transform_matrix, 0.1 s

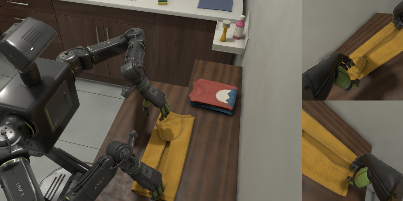R 499 -148 33, -5 -1 -100, 100 4 -5, 25, tips 15 27 124, 22 67 126, 4 66 125, -14 68 122, -29 68 110. L 443 136 99, -1 0 -100, -100 8 1, 45, tips 15 -17 124, 21 -77 125, 4 -78 125, -12 -75 122, -27 -77 110. Base. Camera 624 -614 933, -18 70 -70, 97 26 1
right matrix: -0.037 0.998 -0.052 0.499 0.999 0.037 -0.008 -0.148 -0.006 -0.053 -0.999 0.033; gripper: 0.025; thumb: 0.015 0.027 0.124; index: 0.022 0.067 0.126; middle: 0.004 0.066 0.125; ring: -0.014 0.068 0.122; little: -0.029 0.068 0.110
left matrix: -0.084 -0.996 -0.011 0.443 -0.996 0.084 0.000 0.136 0.001 0.011 -1.000 0.099; gripper: 0.045; thumb: 0.015 -0.017 0.124; index: 0.021 -0.077 0.125; middle: 0.004 -0.078 0.125; ring: -0.012 -0.075 0.122; little: -0.027 -0.077 0.110
base: 0.000 0.000 0.000

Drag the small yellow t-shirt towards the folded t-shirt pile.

right matrix: -0.037 0.998 -0.052 0.499 0.999 0.037 -0.008 -0.147 -0.006 -0.052 -0.999 0.033; gripper: 0.035; thumb: 0.015 0.022 0.124; index: 0.021 0.071 0.125; middle: 0.004 0.072 0.125; ring: -0.013 0.072 0.122; little: -0.028 0.074 0.109
left matrix: -0.119 -0.993 -0.012 0.449 -0.993 0.119 0.000 0.133 0.001 0.012 -1.000 0.100; gripper: 0.037; thumb: 0.015 -0.020 0.124; index: 0.021 -0.072 0.125; middle: 0.004 -0.073 0.125; ring: -0.012 -0.072 0.122; little: -0.027 -0.074 0.109
